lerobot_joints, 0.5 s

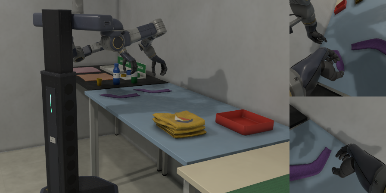R joints 15 101 -118 70 71 -64 93, 642 -128 141, 0 0 -100, 88 -47 0, 37, tips 15 21 124, 21 73 125, 4 72 125, -13 73 122, -28 75 109. L joints 25 65 -59 65 83 -82 -53, 562 73 139, -1 0 -100, -12 99 0, 37, tips 15 -21 125, 21 -73 125, 4 -73 125, -12 -73 121, -28 -75 109. Torso joints 581. Base. Camera -1238 -1419 564, 78 58 -25, 60 -80 2
{"right_j1.pos": 15.1, "right_j2.pos": 101.1, "right_j3.pos": -118.5, "right_j4.pos": 69.6, "right_j5.pos": 71.2, "right_j6.pos": -64.2, "right_j7.pos": 92.5, "right_grip.pos": 39, "right_thumb_x.pos": 14.7, "right_thumb_y.pos": 20.7, "right_thumb_z.pos": 124.2, "right_index_x.pos": 21.3, "right_index_y.pos": 73.2, "right_index_z.pos": 125.1, "right_middle_x.pos": 3.7, "right_middle_y.pos": 72.3, "right_middle_z.pos": 125.1, "right_ring_x.pos": -12.6, "right_ring_y.pos": 72.8, "right_ring_z.pos": 121.7, "right_little_x.pos": -27.9, "right_little_y.pos": 75.3, "right_little_z.pos": 109.0, "left_j1.pos": 25.0, "left_j2.pos": 64.5, "left_j3.pos": -58.7, "left_j4.pos": 65.3, "left_j5.pos": 82.6, "left_j6.pos": -82.1, "left_j7.pos": -53.0, "left_grip.pos": 39, "left_thumb_x.pos": 14.8, "left_thumb_y.pos": -20.7, "left_thumb_z.pos": 124.5, "left_index_x.pos": 20.7, "left_index_y.pos": -72.7, "left_index_z.pos": 125.2, "left_middle_x.pos": 4.3, "left_middle_y.pos": -73.1, "left_middle_z.pos": 125.4, "left_ring_x.pos": -12.1, "left_ring_y.pos": -73.1, "left_ring_z.pos": 121.2, "left_little_x.pos": -27.7, "left_little_y.pos": -75.0, "left_little_z.pos": 109.4, "t1.pos": 580.8, "forward.pos": 0.0, "left.pos": 0.0, "turn_left.pos": 0.0}

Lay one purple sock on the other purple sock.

{"right_j1.pos": 15.2, "right_j2.pos": 102.2, "right_j3.pos": -118.3, "right_j4.pos": 69.9, "right_j5.pos": 72.1, "right_j6.pos": -64.5, "right_j7.pos": 92.1, "right_grip.pos": 38, "right_thumb_x.pos": 15.0, "right_thumb_y.pos": 20.3, "right_thumb_z.pos": 124.4, "right_index_x.pos": 21.3, "right_index_y.pos": 72.7, "right_index_z.pos": 125.1, "right_middle_x.pos": 3.8, "right_middle_y.pos": 71.6, "right_middle_z.pos": 125.0, "right_ring_x.pos": -12.4, "right_ring_y.pos": 73.0, "right_ring_z.pos": 122.0, "right_little_x.pos": -27.9, "right_little_y.pos": 75.5, "right_little_z.pos": 108.9, "left_j1.pos": 25.0, "left_j2.pos": 65.5, "left_j3.pos": -58.5, "left_j4.pos": 65.8, "left_j5.pos": 83.0, "left_j6.pos": -82.7, "left_j7.pos": -52.2, "left_grip.pos": 39, "left_thumb_x.pos": 14.9, "left_thumb_y.pos": -20.5, "left_thumb_z.pos": 124.5, "left_index_x.pos": 20.8, "left_index_y.pos": -73.5, "left_index_z.pos": 125.2, "left_middle_x.pos": 4.3, "left_middle_y.pos": -73.1, "left_middle_z.pos": 125.3, "left_ring_x.pos": -12.1, "left_ring_y.pos": -73.1, "left_ring_z.pos": 121.2, "left_little_x.pos": -27.6, "left_little_y.pos": -75.2, "left_little_z.pos": 109.4, "t1.pos": 544.0, "forward.pos": -0.1, "left.pos": -0.2, "turn_left.pos": 0.0}
